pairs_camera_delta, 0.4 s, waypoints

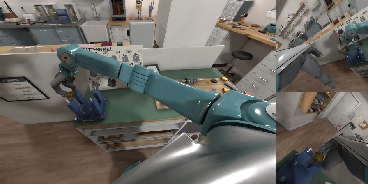R -350 9 473, 0 67 74, -100 7 -6, 23, tips 14 23 124, 24 61 126, 6 61 125. L -375 -42 120, 0 67 74, 50 64 -58, 96, tips 15 12 123, 21 -106 124, 4 -106 125. Base. Head -30 48. Camera 1383, 0 -67 -74

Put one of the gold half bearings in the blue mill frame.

R: position x=-2 y=+4 z=+2 rotation rx=+1.0 ry=+0.7 rz=+0.0 grip=-14 thumb thumb_x=+1 thumb_y=+21 thumb_z=-5 index index_x=-1 index_y=-9 index_z=-3 middle middle_x=-1 middle_y=-11 middle_z=-5 | L: position x=+0 y=+1 z=+0 | base forward=+0 left=+0 turn_left=+0.0
